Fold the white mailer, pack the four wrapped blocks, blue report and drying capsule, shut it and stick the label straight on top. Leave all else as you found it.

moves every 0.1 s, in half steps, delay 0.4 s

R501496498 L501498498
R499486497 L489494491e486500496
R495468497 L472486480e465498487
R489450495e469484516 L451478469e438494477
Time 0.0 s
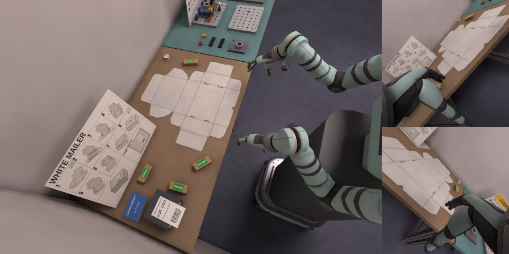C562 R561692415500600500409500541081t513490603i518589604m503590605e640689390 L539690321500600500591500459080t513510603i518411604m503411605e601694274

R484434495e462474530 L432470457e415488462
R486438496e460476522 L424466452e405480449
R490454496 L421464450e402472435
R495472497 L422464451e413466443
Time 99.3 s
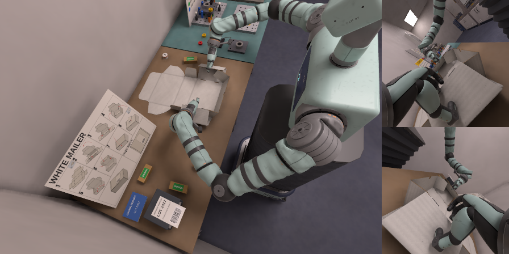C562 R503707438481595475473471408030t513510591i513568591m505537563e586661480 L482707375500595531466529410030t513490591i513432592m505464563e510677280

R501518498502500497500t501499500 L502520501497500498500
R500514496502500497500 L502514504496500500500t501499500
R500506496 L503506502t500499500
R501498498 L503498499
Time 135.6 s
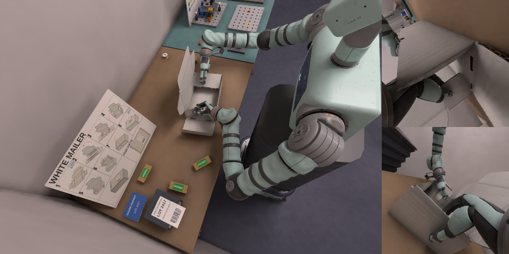C562 R495710424489591459478457412050t513505606i517566605m504569605e574684457 L481711378406534498500495400000t513462603i514453605m505462553e522690283

R502502501511500498500t500504500m500497500
R501504503511500498500i500496500
R500506504511500498500t500502500i500495500
R501508506512500496500m500496500
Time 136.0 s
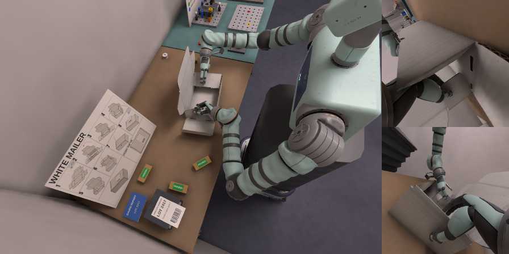C562 R495710424490591459478458412048t513506605i517566605m504568605e573684457 L481711378406534498500495400000t513462603i514453605m505462553e522690283

R501512506512502496500i500495500m500496500
R501514506515502495500
R501514506518500495500
R501516506516500494500
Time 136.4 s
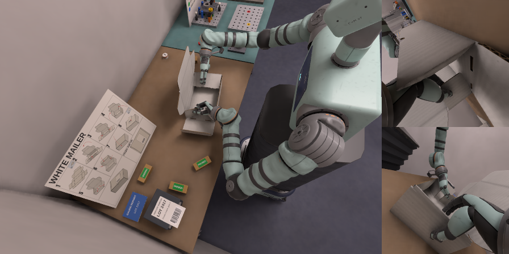C562 R495710425491594467477466409047t513508605i517567605m504569605e573683458 L481711378406534498500495400000t513462603i514453605m505462553e522690283

R501520506513500494500
R501520506510500495500
hold
hold
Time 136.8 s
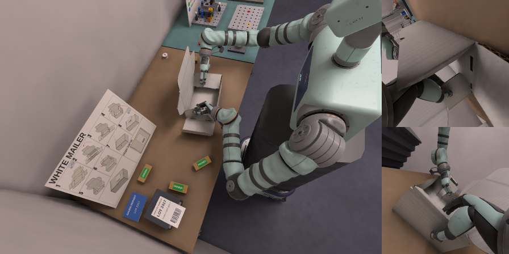C562 R495710425493597475476474406048t513508605i517568605m504570605e572681459 L481711378406534498501495400000t513462603i513453605m505462553e522690283

R502498504t500503499i500494499m500496499
Ri500494499
Ri500493499m500495499
R501500506t500501500
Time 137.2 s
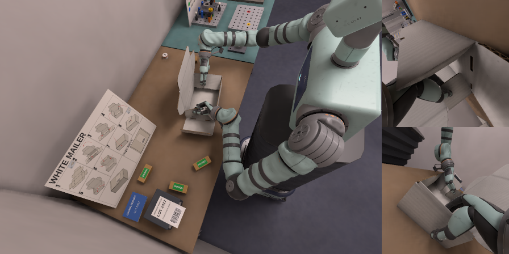C562 R495713425495598479476479405045t513508605i517565606m504566605e572681459 L481711378406534498500495400000t513462603i513453605m505462553e522690283

R502502508
R502502508
R502500508t500504500i500492499m500494500
R502500508499500502500t500505499i500491499
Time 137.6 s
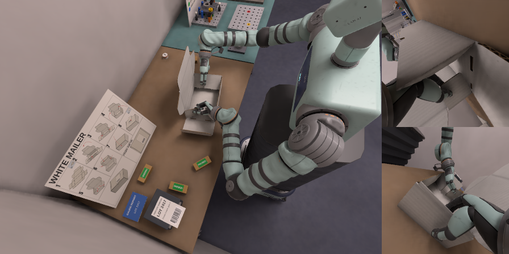C562 R495713426495598480476479405040t513511604i518564605m504565605e572681459 L481711378406534498500495400000t513462603i513453605m505462553e522690283

R504500509496500502500t500506499i500491499m500494499
R502498511494500501500t500506499i500490499m500493499
R502498511494502501500t500505499i500490498
Rt500505499i499489497m500493498
